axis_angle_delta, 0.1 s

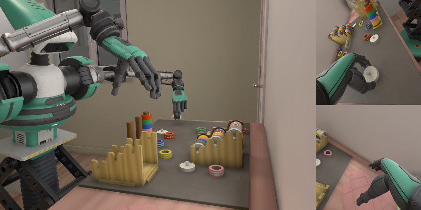R 553 -183 1159, 0 0 -100, 100 0 0, 96, tips 15 -12 123, 21 106 124, 4 106 125, -13 107 122, -28 104 102. L 374 574 904, 0 1 -100, -40 92 1, 44, tips 15 -18 124, 24 -77 125, 6 -76 125, -10 -40 61, -21 -40 56. Base. Camera 878 -764 1260, -41 89 -20, 91 41 -4

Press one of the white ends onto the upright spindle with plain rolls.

right position: 0.0 0.0 0.0
left position: -0.4 -4.7 2.5; rotation: -0.91 0.41 -0.06 0.2; gripper: 2.9; thumb: 0.3 -3.1 -0.8; index: -0.2 1.7 -0.4; middle: 0.0 1.5 -0.5; ring: 0.0 0.0 -0.3; little: 0.0 0.0 -0.2
base: 0.0 0.0 0.0
